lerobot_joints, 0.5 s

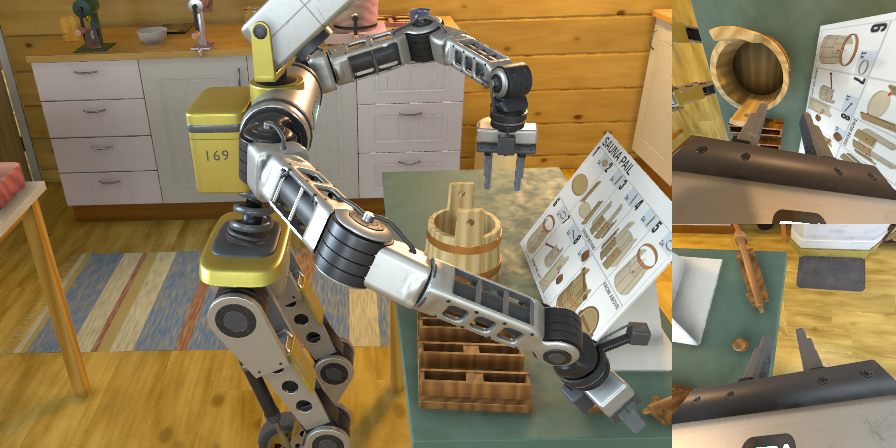R joints 83 63 -110 63 -60 30 -37, 586 -477 876, 60 15 -79, 33 -94 7, 34. L joints 105 10 -102 78 -73 84 145, 478 5 1022, 1 0 -100, 99 -16 1, 46. Torso joints 426. Base. Camera 230 -1203 1581, -7 88 -47, 100 5 -4
{"right_j1.pos": 83.4, "right_j2.pos": 63.5, "right_j3.pos": -109.9, "right_j4.pos": 63.1, "right_j5.pos": -60.2, "right_j6.pos": 30.3, "right_j7.pos": -37.0, "right_grip.pos": 31, "left_j1.pos": 105.3, "left_j2.pos": 10.5, "left_j3.pos": -102.3, "left_j4.pos": 77.7, "left_j5.pos": -73.4, "left_j6.pos": 84.0, "left_j7.pos": 145.3, "left_grip.pos": 42, "t1.pos": 426.0, "forward.pos": 0.0, "left.pos": 0.0, "turn_left.pos": 0.0}

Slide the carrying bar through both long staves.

{"right_j1.pos": 83.3, "right_j2.pos": 63.0, "right_j3.pos": -110.0, "right_j4.pos": 62.6, "right_j5.pos": -60.4, "right_j6.pos": 30.3, "right_j7.pos": -36.7, "right_grip.pos": 31, "left_j1.pos": 105.2, "left_j2.pos": 10.5, "left_j3.pos": -102.4, "left_j4.pos": 77.4, "left_j5.pos": -73.4, "left_j6.pos": 84.0, "left_j7.pos": 145.0, "left_grip.pos": 42, "t1.pos": 426.0, "forward.pos": 16.9, "left.pos": 0.1, "turn_left.pos": 2.9}
